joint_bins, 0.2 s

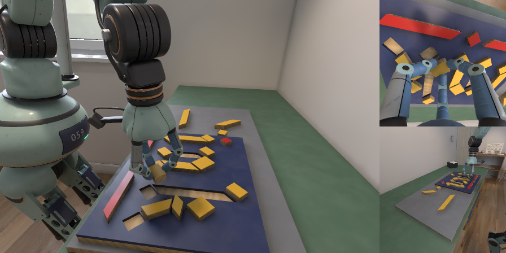R joints 32 31 105 15 40 -116, 405 -237 70, 2 10 -99, 29 95 10, 24, tips 0 -21 146, 15 9 147, -19 10 146. Torso joints 277. Base. Camera 514 -565 324, -10 90 -43, 99 12 2

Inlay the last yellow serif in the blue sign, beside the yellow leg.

137 133 124 130 129 113 16 128 128 128 128 128 128 128 128 128 128 128 128 128
